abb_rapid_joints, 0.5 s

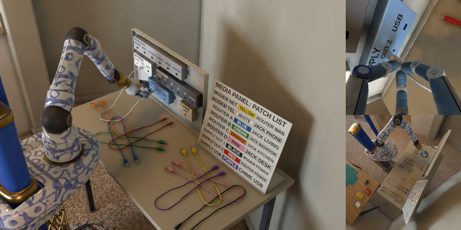R joints -29 48 -12 106 -120 22 -23, 662 100 893, 71 -20 -68, -65 21 -73, 7, tips 0 -19 146, 8 0 143, -8 0 143. Torso joints 571. Base. Camera -570 -1078 2030, 62 50 -60, 63 -78 0
MoveAbsJ [-29.3,47.5,-12.4,106.2,-120.1,22.1,-23.2], vmax, fine, tool0;
g_MoveTo 7.4;
Set_thumb [0.0,-18.6,146.2];
Set_index [8.0,0.2,143.0];
Set_middle [-8.4,0.2,143.0];
Set_torso [571.1];
Set_base [0.0,0.0,0.0];

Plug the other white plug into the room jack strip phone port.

MoveAbsJ [-37.9,32.8,-14.8,105.5,-78.6,20.7,-68.9], vmax, fine, tool0;
g_MoveTo 6.0;
Set_thumb [0.0,-18.1,145.9];
Set_index [-6.8,-2.6,134.1];
Set_middle [6.4,-2.4,134.2];
